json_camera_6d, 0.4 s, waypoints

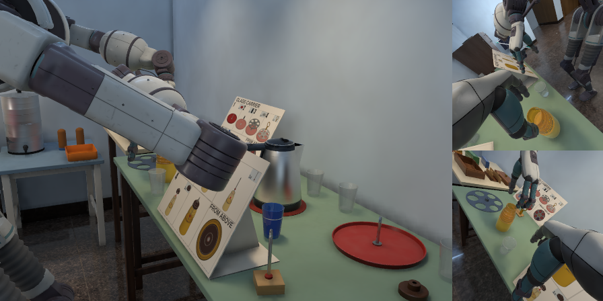R -242 2 1251, -1 96 27, 60 -21 77, 86, tips 21 -14 152, 22 130 153, 8 54 93. L -233 -90 1486, -1 96 28, -28 -27 92, 74, tips 21 -11 153, 30 -105 155, 5 -106 155. Base. Camera 534, 2 -96 -27
{"right": {"position": [-0.242, 0.002, 1.251], "rotation": [-0.801, -0.174, 0.572, 0.598, -0.213, 0.773], "gripper": 0.086, "thumb": [0.021, -0.014, 0.152], "index": [0.022, 0.130, 0.153], "middle": [0.008, 0.054, 0.093]}, "left": {"position": [-0.233, -0.090, 1.486], "rotation": [-0.959, 0.065, -0.276, -0.283, -0.270, 0.920], "gripper": 0.074, "thumb": [0.021, -0.011, 0.153], "index": [0.030, -0.105, 0.155], "middle": [0.005, -0.106, 0.155]}, "base": [0.000, 0.000, 0.000]}

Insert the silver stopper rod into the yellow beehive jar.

{"right": {"position": [-0.241, -0.003, 1.250], "rotation": [-0.801, -0.174, 0.572, 0.598, -0.213, 0.773], "gripper": 0.084, "thumb": [0.021, -0.013, 0.152], "index": [0.021, 0.125, 0.154], "middle": [0.009, 0.054, 0.093]}, "left": {"position": [-0.234, -0.092, 1.489], "rotation": [-0.958, 0.066, -0.280, -0.287, -0.269, 0.919], "gripper": 0.074, "thumb": [0.021, -0.011, 0.153], "index": [0.030, -0.105, 0.155], "middle": [0.005, -0.106, 0.155]}, "base": [0.000, 0.000, 0.000]}
